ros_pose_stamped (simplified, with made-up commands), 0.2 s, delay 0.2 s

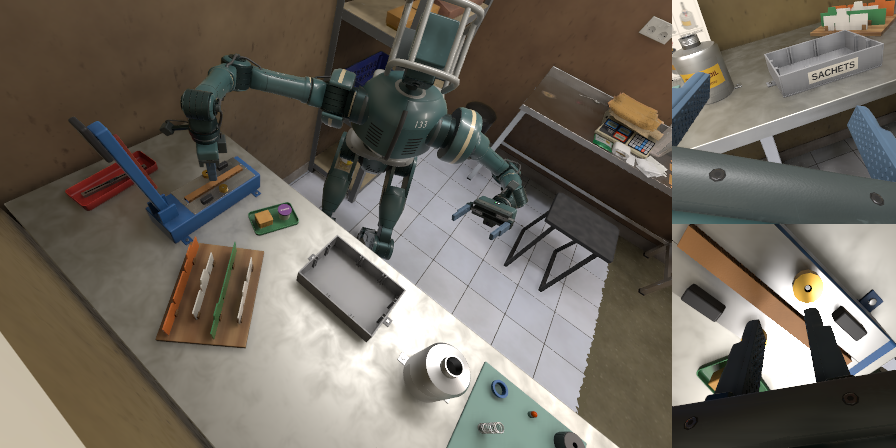R 441 -473 913, 0 0 -100, -88 -48 0, 32. L 382 272 946, 75 -66 -6, -62 -66 -42, 110. Base. Camera 982 -134 1585, -59 3 -81, -21 96 19
right_pose: {position: {x: 0.4407, y: -0.4731, z: 0.9126}, orientation: {x: -0.860, y: 0.510, z: 0.000, w: 0.002}}
right_gripper: {position: 0.0324}
left_pose: {position: {x: 0.3818, y: 0.2720, z: 0.9456}, orientation: {x: 0.610, y: -0.398, z: 0.678, w: 0.097}}
left_gripper: {position: 0.1100}
base: {forward: 0.0000, left: 0.0000, turn_left: 0.000}

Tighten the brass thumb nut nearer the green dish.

right_pose: {position: {x: 0.4547, y: -0.4455, z: 0.9106}, orientation: {x: -0.928, y: 0.372, z: 0.001, w: 0.001}}
left_pose: {position: {x: 0.3818, y: 0.2718, z: 0.9459}, orientation: {x: 0.610, y: -0.398, z: 0.678, w: 0.097}}
